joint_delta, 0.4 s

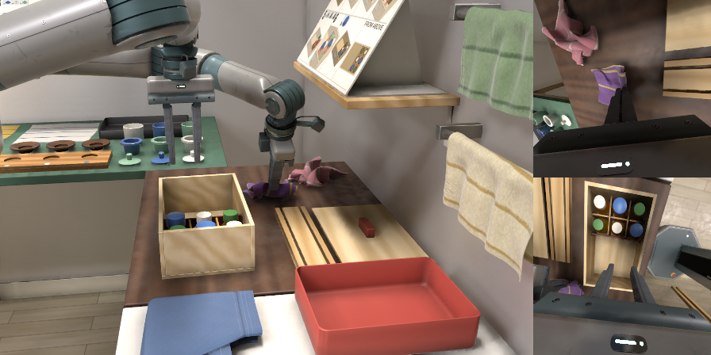R joints 110 23 -103 113 -75 78 -3, 512 -49 179, 0 1 -100, -100 0 0, 39. L joints 87 3 -99 56 78 -100 53, 730 93 49, 0 42 -91, 0 -91 -42, 3. Torso joints 631. Base. Camera 476 -1122 532, 18 92 -35, 98 -19 0

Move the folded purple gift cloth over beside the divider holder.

L482436478420480490487502 B500500500
